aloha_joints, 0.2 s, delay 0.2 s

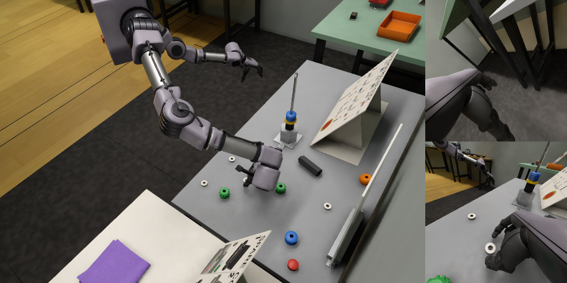R joints -18 72 63 124 -79 -74, 241 -609 742, -31 29 -91, 75 66 -5, 25, tips 15 19 124, 23 73 126, 5 44 74, -11 40 66, -27 38 59. L joints 26 -16 47 -26 -38 18, 612 111 610, 0 0 -100, -100 0 0, 96, tips 15 12 123, 26 -105 124, 5 -106 125, -16 -106 122, -40 -102 103. Torso joints 371. Base. Camera -69 -1239 1705, 19 66 -73, 93 -37 -8
[0.450, -0.274, 0.812, -0.449, -0.659, 0.309, 1.00, 0.015, 0.012, 0.123, 0.026, -0.105, 0.124, 0.005, -0.106, 0.125, -0.016, -0.106, 0.122, -0.040, -0.102, 0.103, -0.312, 1.260, 1.093, 2.166, -1.374, -1.291, 0.26, 0.015, 0.019, 0.124, 0.023, 0.073, 0.126, 0.005, 0.044, 0.074, -0.011, 0.040, 0.066, -0.027, 0.038, 0.059, 0.371, 0.000, 0.000, 0.000]

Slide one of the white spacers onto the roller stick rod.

[0.451, -0.273, 0.813, -0.447, -0.659, 0.308, 1.00, 0.015, 0.012, 0.123, 0.026, -0.105, 0.124, 0.005, -0.106, 0.125, -0.016, -0.106, 0.122, -0.040, -0.102, 0.103, -0.283, 1.227, 1.075, 2.125, -1.386, -1.293, 0.16, 0.015, 0.025, 0.124, 0.023, 0.065, 0.126, 0.005, 0.044, 0.074, -0.011, 0.040, 0.066, -0.027, 0.038, 0.059, 0.371, 0.000, 0.000, 0.000]
